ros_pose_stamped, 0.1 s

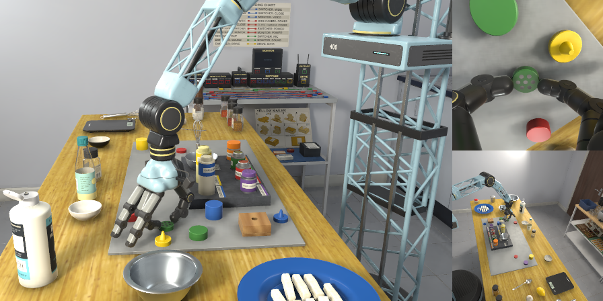R 852 148 923, 0 1 -100, 96 28 0, 30, tips 0 -31 158, 30 119 162, 0 23 160, -30 120 161. Base. Camera 1219 1116 1455, -46 -83 -31, -88 48 2
pose: {position: {x: 0.8518, y: 0.1477, z: 0.9235}, orientation: {x: -0.600, y: -0.800, z: -0.003, w: 0.003}}
gripper: {position: 0.0303}
thumb: {thumb_x: 0.0000, thumb_y: -0.0306, thumb_z: 0.1580}
index: {index_x: 0.0303, index_y: 0.1193, index_z: 0.1615}
middle: {middle_x: 0.0000, middle_y: 0.0230, middle_z: 0.1599}
ring: {ring_x: -0.0303, ring_y: 0.1196, ring_z: 0.1613}
base: {forward: 0.0000, left: 0.0000, turn_left: 0.000}

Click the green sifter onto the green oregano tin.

pose: {position: {x: 0.8514, y: 0.1470, z: 0.9352}, orientation: {x: -0.600, y: -0.800, z: -0.003, w: 0.003}}
gripper: {position: 0.0157}
thumb: {thumb_x: 0.0000, thumb_y: -0.0256, thumb_z: 0.1560}
index: {index_x: 0.0303, index_y: 0.1113, index_z: 0.1675}
middle: {middle_x: 0.0000, middle_y: 0.0151, middle_z: 0.1570}
ring: {ring_x: -0.0303, ring_y: 0.1116, ring_z: 0.1673}
base: {forward: 0.0001, left: 0.0000, turn_left: 0.000}
